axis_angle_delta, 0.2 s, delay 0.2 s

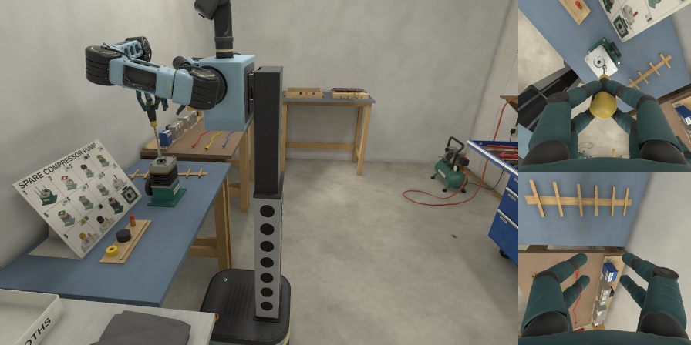R 404 -327 324, 36 -9 -93, 92 19 34, 46, tips 18 -31 131, 19 31 131, -19 31 131, -19 -31 131. L 368 -31 400, -7 2 -100, 81 -59 -6, 5, tips 19 9 130, 19 -12 130, -19 -11 130, -19 7 130. Base. Camera -204 1111 667, 11 -90 -42, -99 -12 0

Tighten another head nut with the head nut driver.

right position: 0.0 0.0 0.0; thumb: 0.0 0.0 0.0; index: 0.0 0.0 0.0; middle: 0.0 0.1 0.0; ring: 0.0 -0.1 0.0
left position: -0.4 1.7 -0.1; rotation: 0.11 0.03 0.99 44.0; gripper: 0.0; thumb: -0.1 -1.1 -0.5; index: 0.1 1.9 -0.9; middle: 0.1 1.9 -1.0; ring: 0.1 -1.9 -1.0
base: 0.0 0.0 0.0
